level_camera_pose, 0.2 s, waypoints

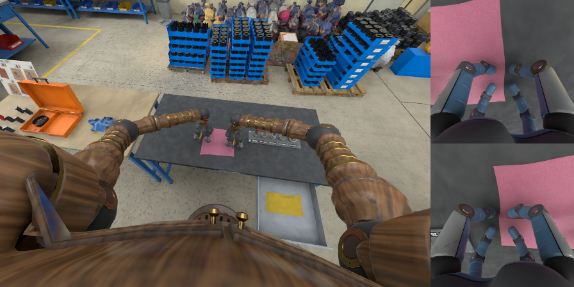R 144 925 549, 7 100 4, -55 0 84, 49, tips 0 -34 179, 32 -2 178, 0 35 179, -34 0 179. L -85 925 600, -5 100 7, -84 0 -55, 49, tips 0 35 179, 32 1 178, 0 -34 179, -34 0 178. Base. Camera 1744, 0 86 50, 100 0 0
R536731387507600504445500584049t500500500i500500500m500500500r500500500 L479731400495600507416500445049t500500500i500500500m500500500r500500500 B500500500

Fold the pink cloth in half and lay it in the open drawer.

R536731387507600505446500584050t500501499i506507502r500500499 L479730399496600507416500445049i505499502
